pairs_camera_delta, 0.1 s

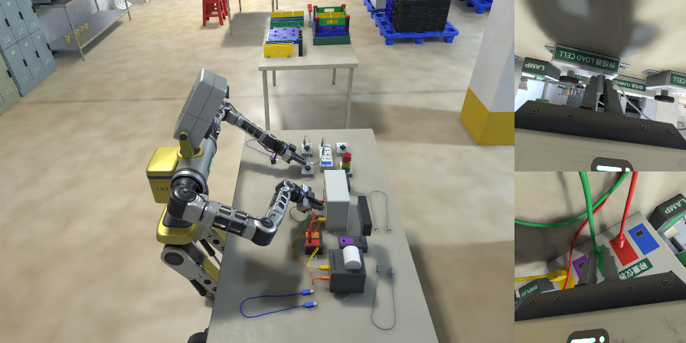R 275 153 1691, 78 39 49, 5 -82 57, 12. L 237 -51 1966, 84 47 27, 8 -61 79, 13. Base. Camera 1208, -7 -80 -60

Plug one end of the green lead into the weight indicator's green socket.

R: position x=+10 y=+0 z=-2 rotation rx=-0.1 ry=+0.5 rz=-0.2 grip=-12 | L: position x=+1 y=+0 z=+0 grip=-13 | base forward=+0 left=+0 turn_left=+0.0
